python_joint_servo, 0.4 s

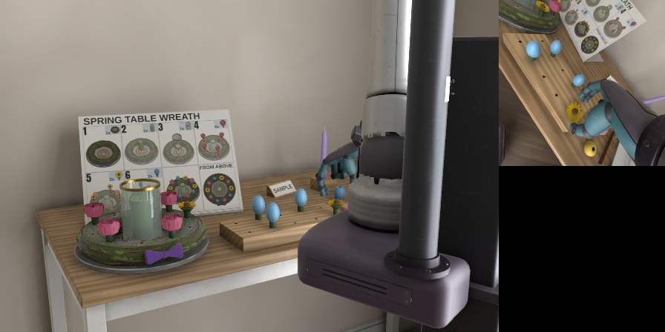R joints 62 24 0 120 63 39 -119, 337 -284 892, 0 1 -100, 100 9 0, 56, tips 15 12 124, 24 83 126, 6 82 125, -10 40 66, -22 39 59. Torso joints 647. Base. Camera -348 844 1273, 64 -74 -23, -76 -65 -1
arm.servo_j([1.090, 0.424, 0.009, 2.087, 1.100, 0.672, -2.074])
arm.gripper.move(0.056)
arm.move_thumb(0.015, 0.012, 0.124)
arm.move_index(0.024, 0.083, 0.126)
arm.move_middle(0.006, 0.082, 0.125)
arm.move_ring(-0.010, 0.040, 0.066)
arm.move_little(-0.022, 0.039, 0.059)
torso.move(0.647)
base.move(0.000, 0.000, 0.000)

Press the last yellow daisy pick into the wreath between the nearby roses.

arm.servo_j([1.107, 0.481, 0.033, 2.091, 1.162, 0.635, -2.157])
arm.gripper.move(0.043)
arm.move_thumb(0.015, 0.018, 0.124)
arm.move_index(0.024, 0.075, 0.126)
arm.move_middle(0.006, 0.074, 0.125)
arm.move_little(-0.021, 0.040, 0.058)
